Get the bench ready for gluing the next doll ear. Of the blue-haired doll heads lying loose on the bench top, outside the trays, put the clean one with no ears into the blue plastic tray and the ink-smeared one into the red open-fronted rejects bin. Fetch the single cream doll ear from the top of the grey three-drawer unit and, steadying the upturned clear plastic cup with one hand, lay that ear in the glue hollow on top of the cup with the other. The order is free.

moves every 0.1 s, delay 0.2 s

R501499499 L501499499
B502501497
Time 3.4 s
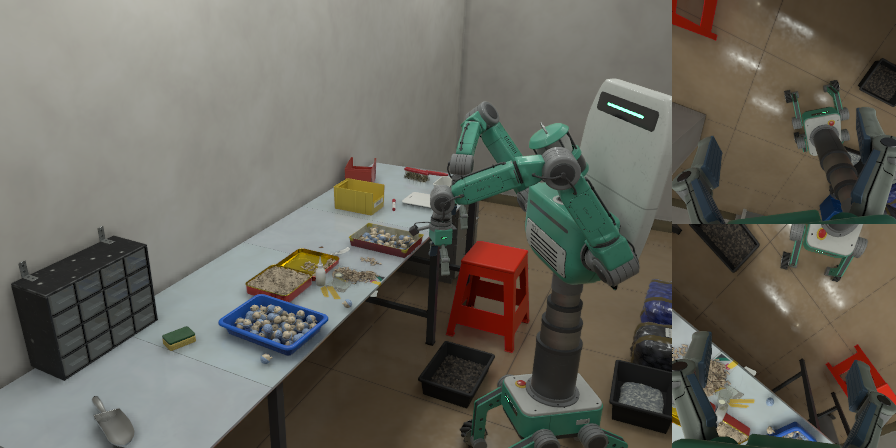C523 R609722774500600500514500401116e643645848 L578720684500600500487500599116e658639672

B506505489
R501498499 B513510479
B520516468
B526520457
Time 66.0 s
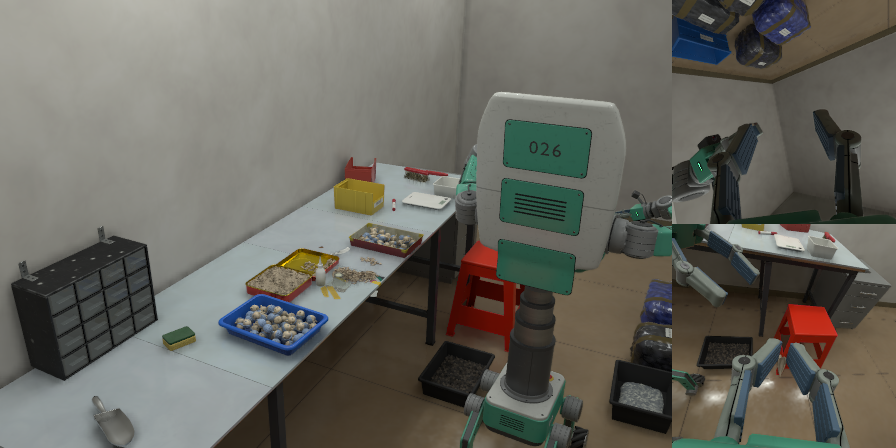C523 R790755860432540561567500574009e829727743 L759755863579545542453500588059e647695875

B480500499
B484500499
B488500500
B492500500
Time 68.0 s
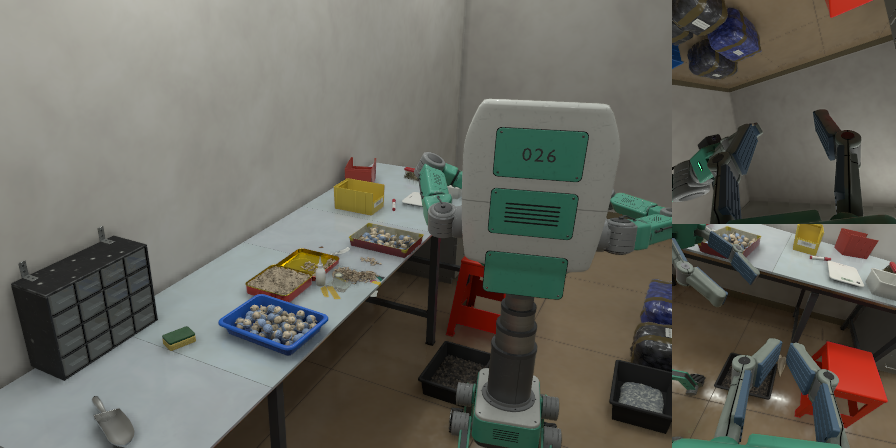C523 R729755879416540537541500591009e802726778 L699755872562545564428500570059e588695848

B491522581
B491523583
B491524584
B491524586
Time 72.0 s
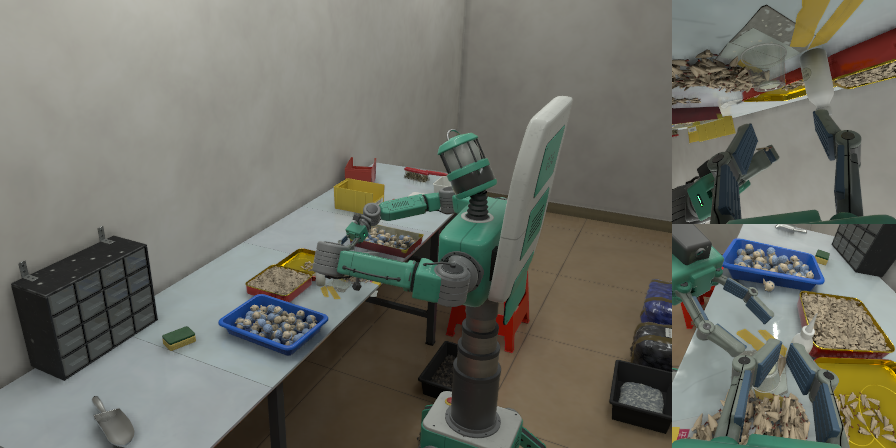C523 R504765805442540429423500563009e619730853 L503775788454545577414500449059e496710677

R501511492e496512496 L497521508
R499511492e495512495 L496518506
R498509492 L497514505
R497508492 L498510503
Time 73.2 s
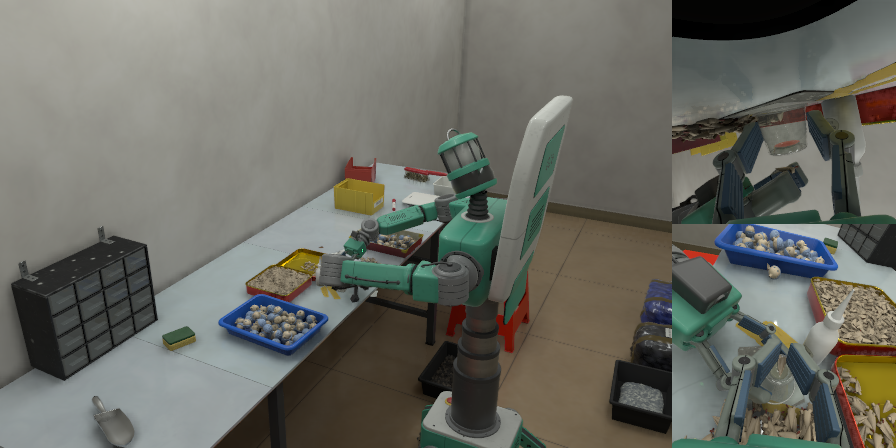C523 R501778798442541430423500564009e615738849 L501790795455545577414500450047e499724684

hold
hold
hold
hold
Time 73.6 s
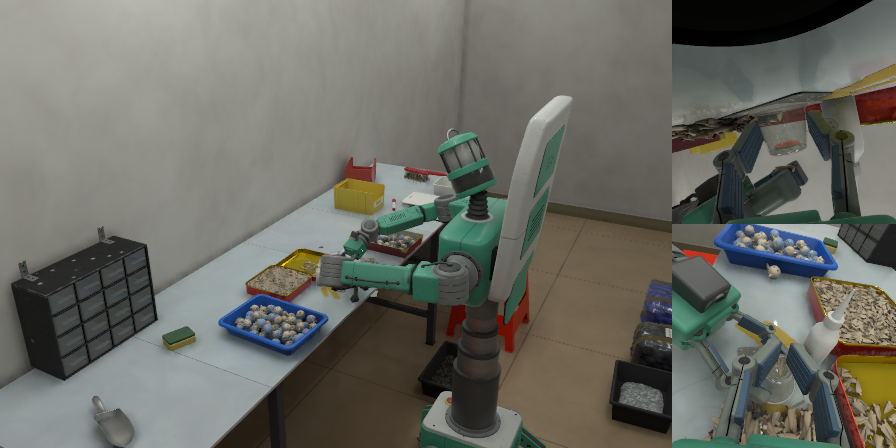C523 R501778797442541430423500564009e615738849 L501790795455545577414500450046e499724684

hold
hold
L500499497
hold
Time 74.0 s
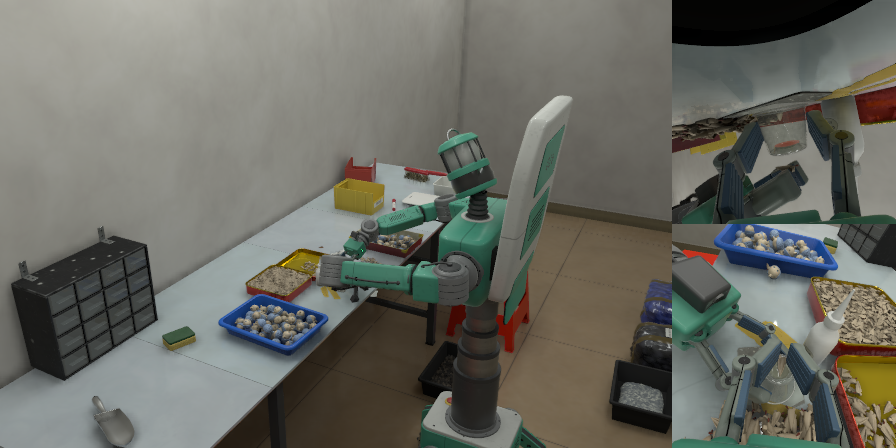C523 R501778797442541430423500564009e615738849 L501790795455545577414500450046e499724684

hold
L500499499
hold
hold
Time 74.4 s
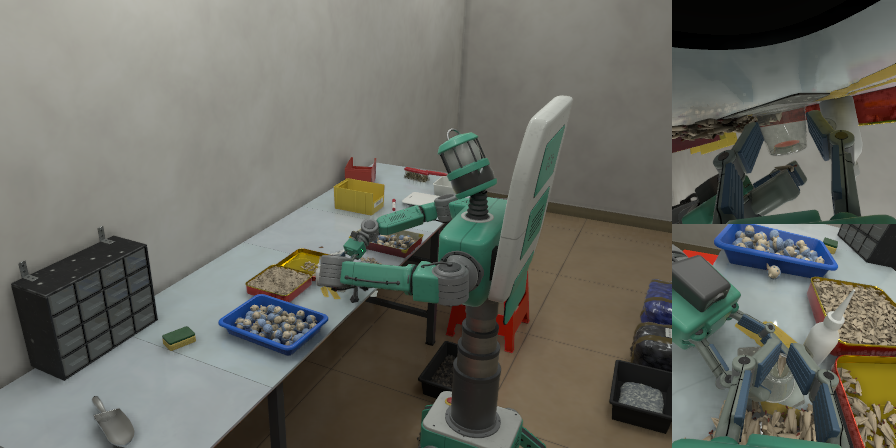C523 R501778797442541430423500564009e615738849 L501790795455545577414500450046e499724683

hold
hold
hold
hold
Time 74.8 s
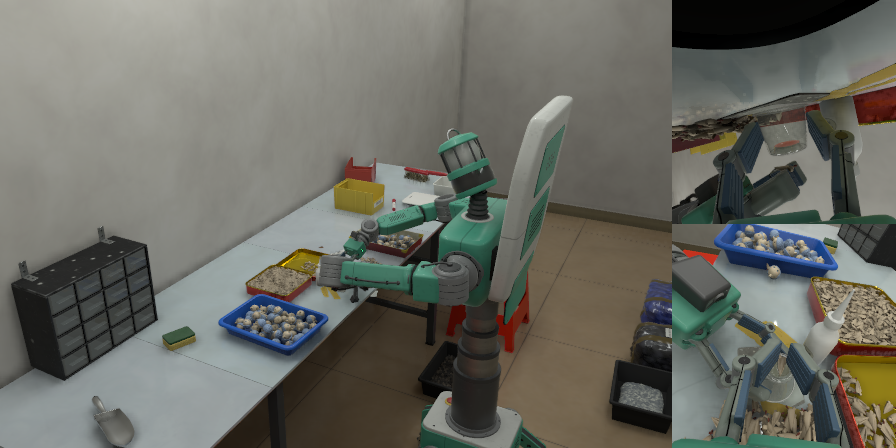C523 R501778797442541430423500564009e615738849 L501790795455545577414500450046e499724683

hold
R500500498
R500501497
R499503496
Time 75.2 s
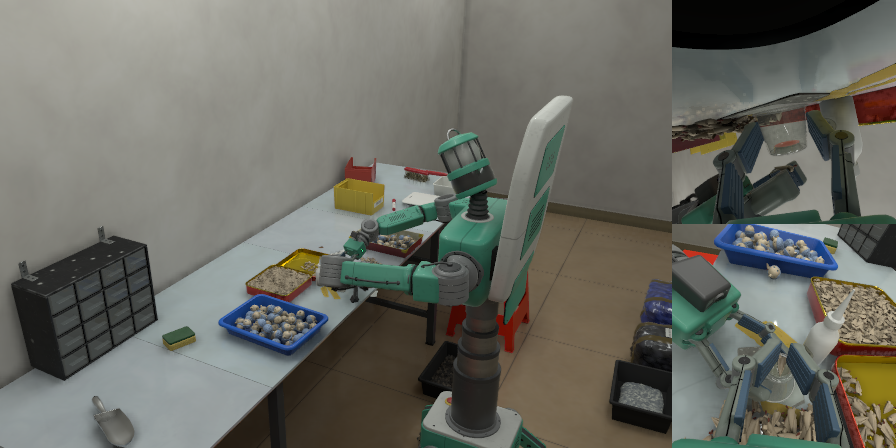C523 R501778797442541430423500564009e615738849 L501790795455545577414500450046e499724683

R499505495
R499506495
R499505496
R500503498
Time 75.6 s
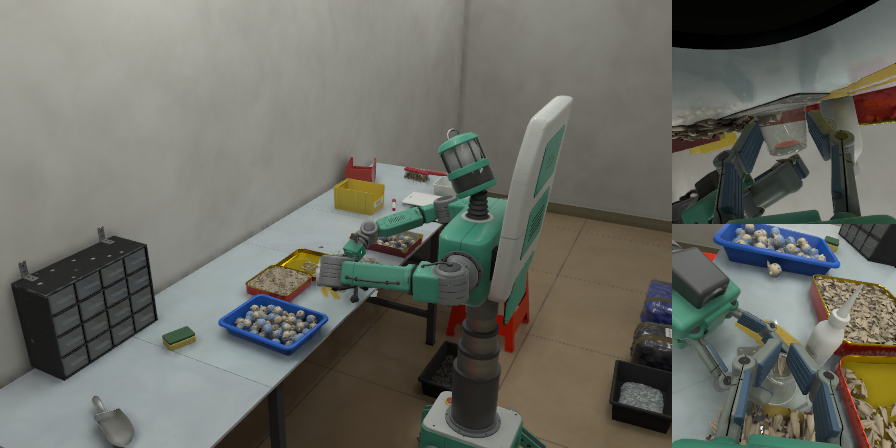C523 R501781796442541430423500564009e614739848 L501790795455545577414500450046e499724683

R500501499500500500508
hold
R501499499
hold
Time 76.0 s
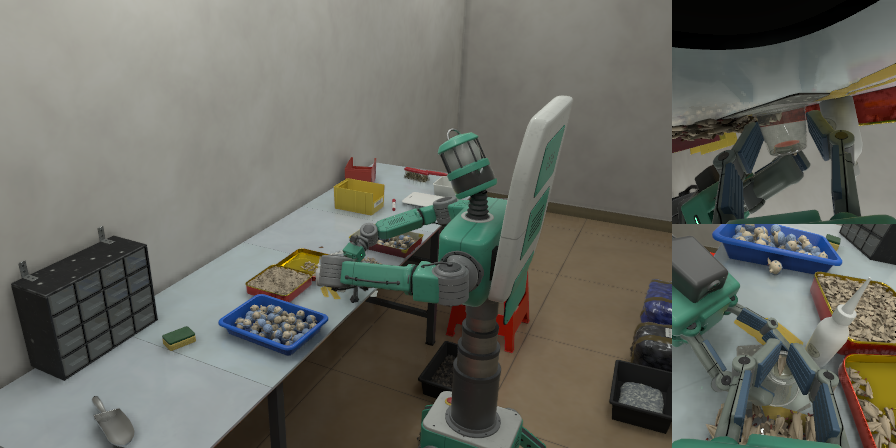C523 R500782796442541430423500564009e613740848 L501790795455545577414500450046e499724683

hold
R500499499
hold
hold
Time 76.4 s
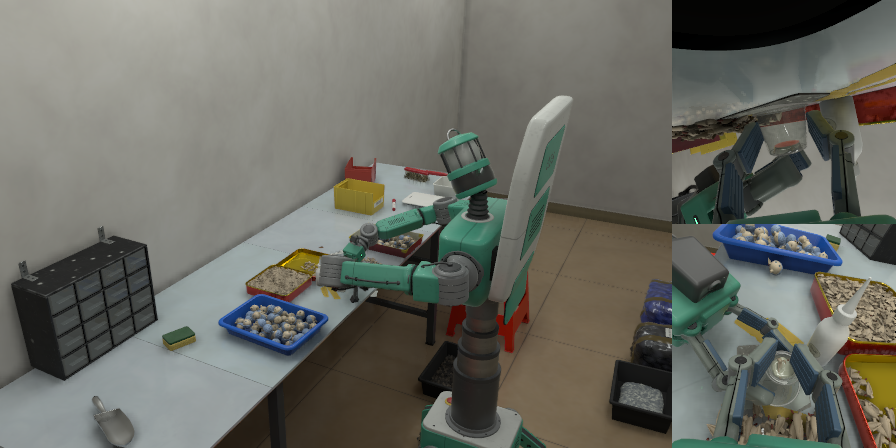C523 R500782796442540430423500564017e613740848 L501790795455545577414500450046e499724683

hold
hold
hold
hold
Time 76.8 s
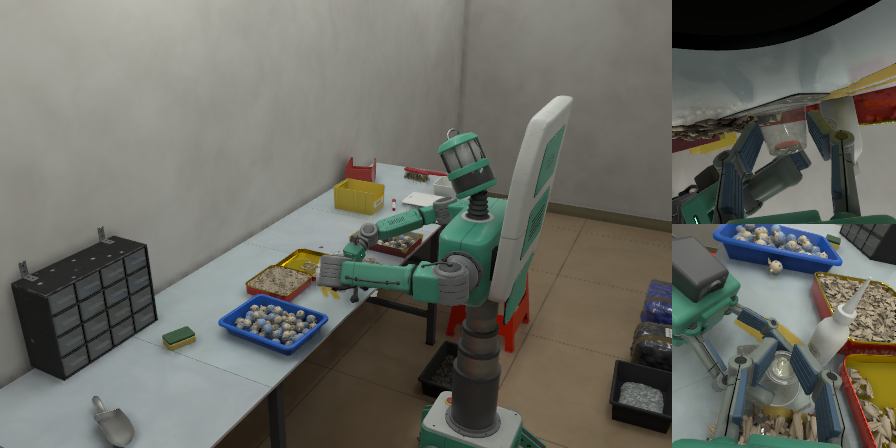C523 R500782796442540430423500564017e613740848 L501790795455545577414500450046e499724683

R500497499
R501494500 L500499499500500499512
R503487502
R505482505e506493505
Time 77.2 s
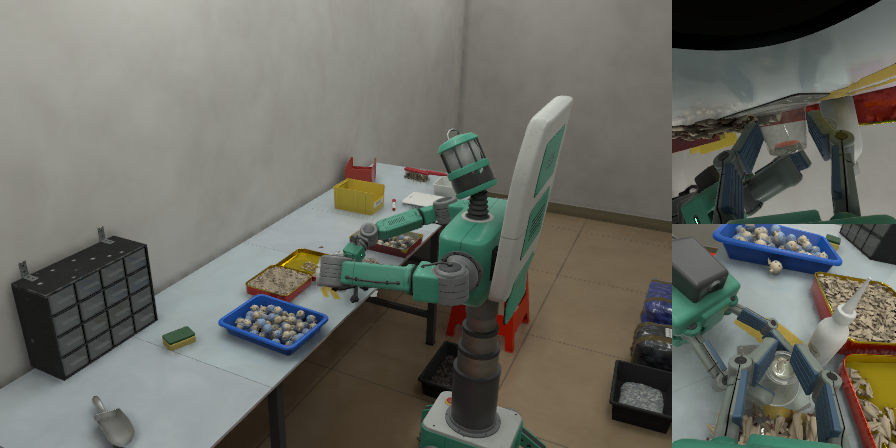C523 R500782796442541430423500564017e613740848 L501790795455545577414500450046e499724683

R509475510e511490508
R514470515e514487510
R518464521e519483512
R520463524e522483512 L501497499
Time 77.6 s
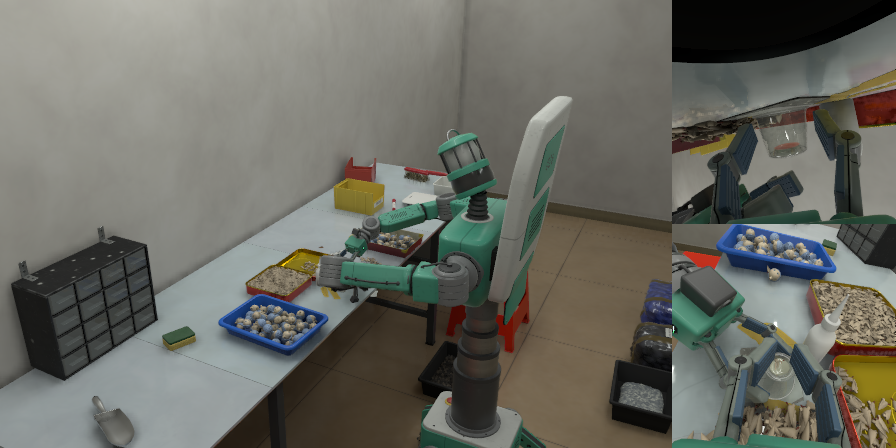C523 R503774799442541430423500564017e616736850 L501791795456545577414501450058e499724683

R520465523e520486510 L501496498
R518469520 L501492497
R513476515 L503487494
R508485509 L505482492
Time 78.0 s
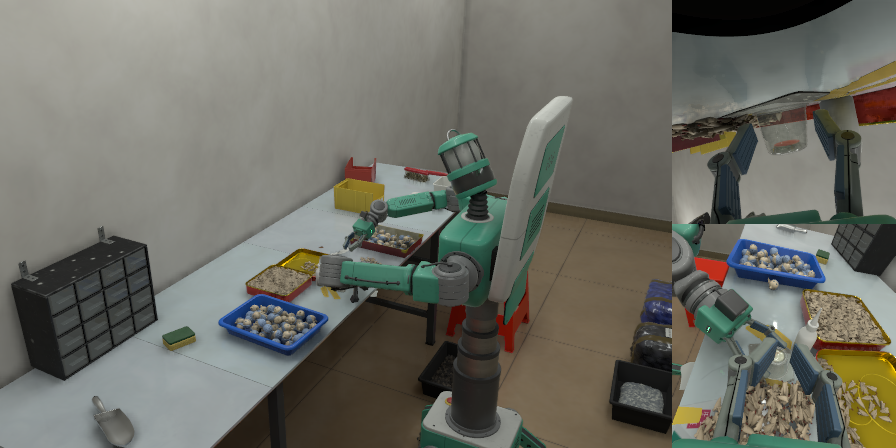C523 R512759810442541430423500564017e628727856 L501789794455545577414501450058e499723683

R504492503 L506474489
L508468486
L511461482
L512457479e496465486
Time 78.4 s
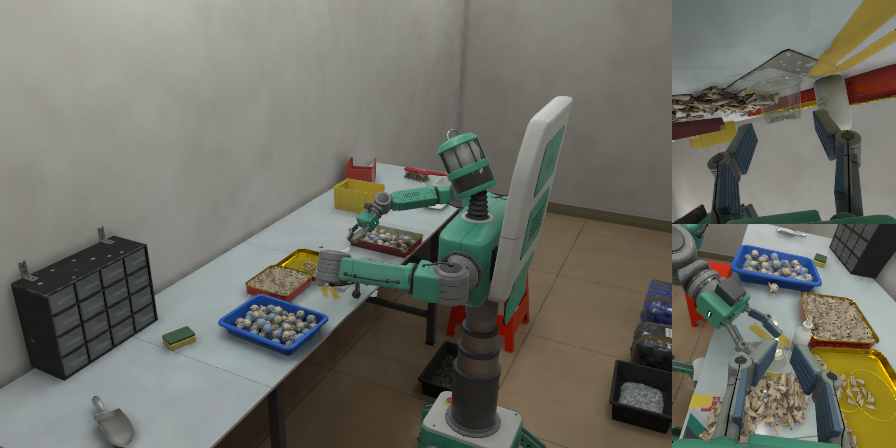C523 R515755813442541430423500564017e631726857 L503781791455545577414501450058e497719681

L513457479
L512461480
L509471485
L505480491
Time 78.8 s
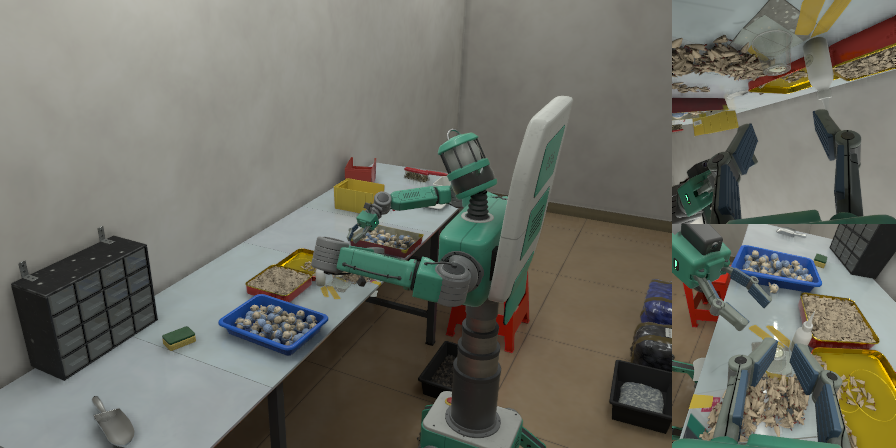C523 R515755813442541430423500564017e631726857 L509763782456545577414501450058e495702673

L503490495
hold
hold
hold
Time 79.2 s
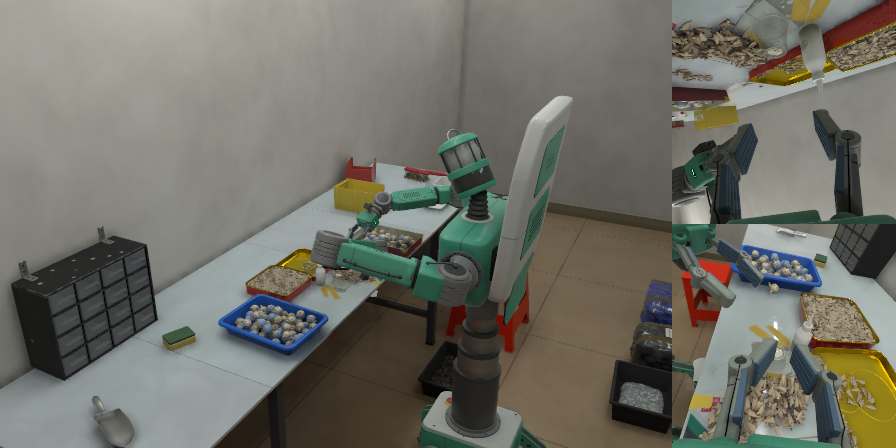C523 R515755813442541430423500564017e631726857 L510758779456545577413501450058e495699671

R503496501500500500540
R505493504500500500540
R507489507500500500540
R508487509500500500540
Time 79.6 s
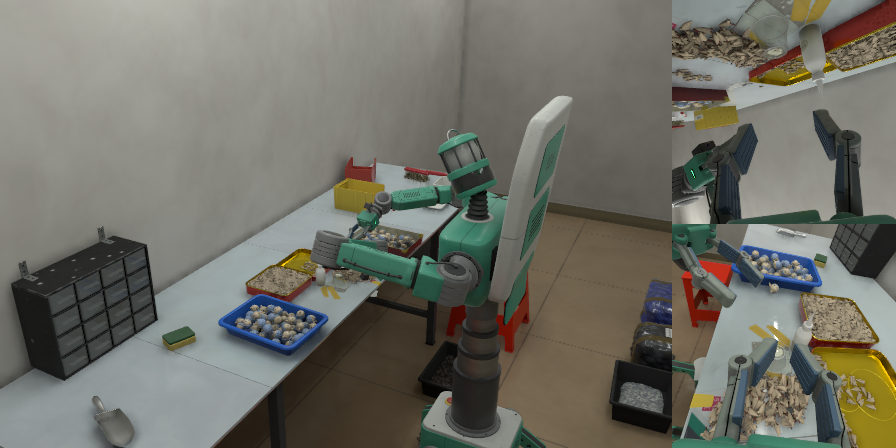C523 R515754813442541430423500564017e631725857 L510758779455545577414501450058e495699671

R508488508500500500540
R506491505501500500523
hold
R501498500
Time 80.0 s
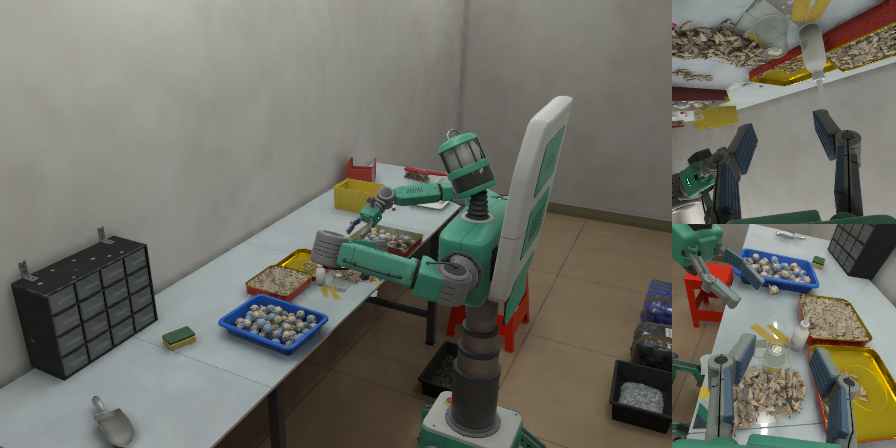C523 R518750817442540430423500564057e634723858 L510758779455545577414501450058e495699671

hold
hold
hold
hold
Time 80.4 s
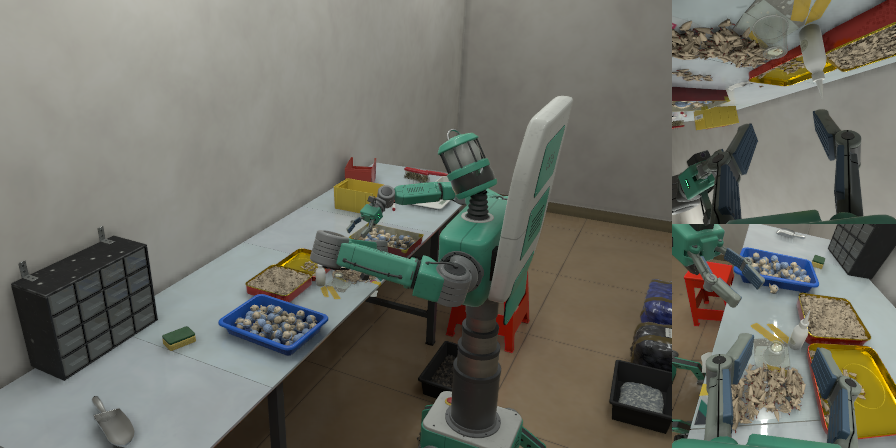C523 R519750818442541430423500564060e635723858 L510758779455545577414501450058e495699671

hold
hold
hold
hold
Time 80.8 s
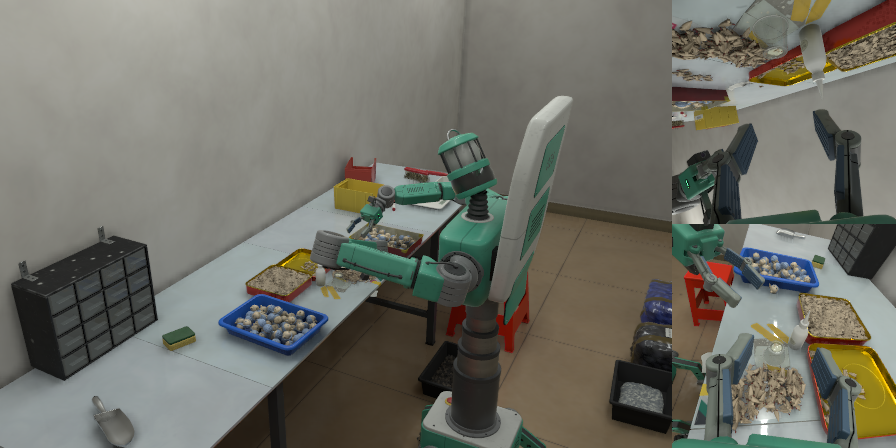C523 R519750818442541430423500564060e635723858 L510758779455545577414501450058e495699671

hold
hold
hold
hold
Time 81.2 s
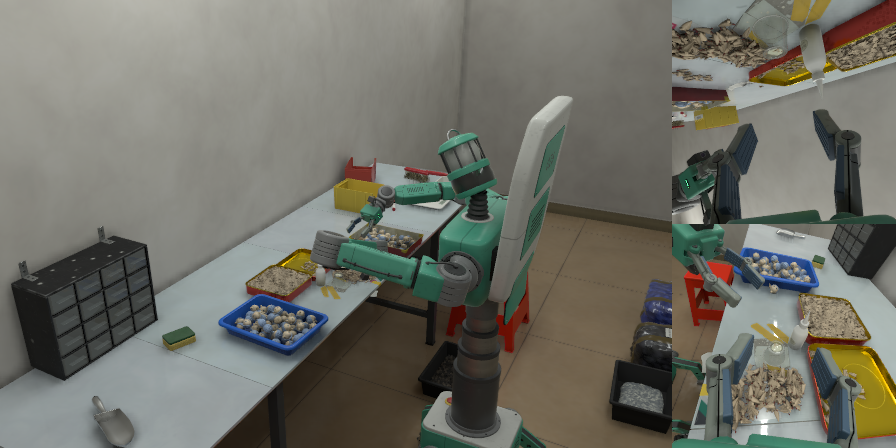C523 R519750818442541430423500564060e635723858 L510758779455545577414501450058e495699671

hold
hold
hold
hold
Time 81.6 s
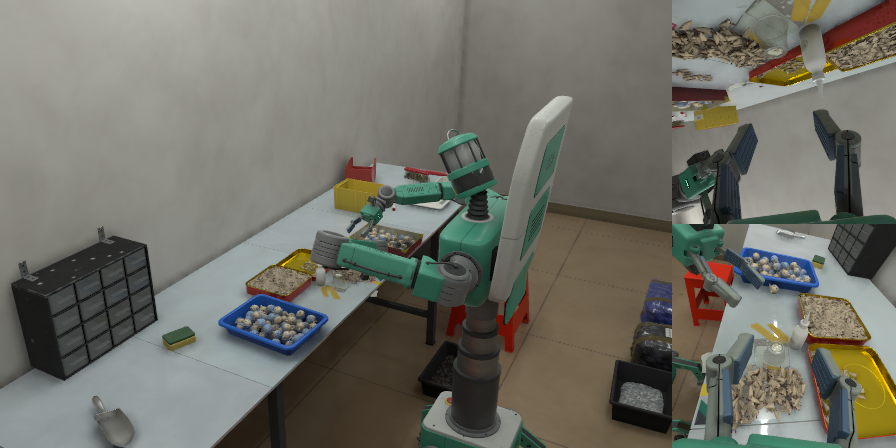C523 R519750818442541430423500564060e635723858 L510758779455545577414501450058e495699671

hold
hold
hold
hold
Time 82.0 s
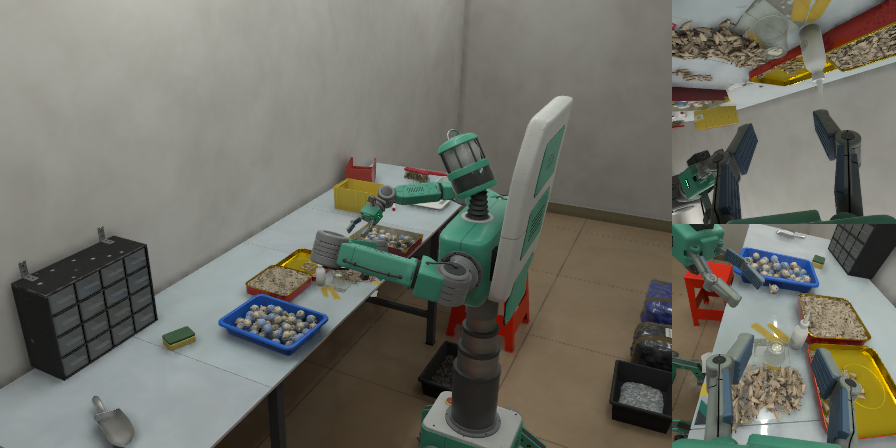C523 R519750818442541430423500564060e635723858 L510758779455545577414501450058e495699671

done
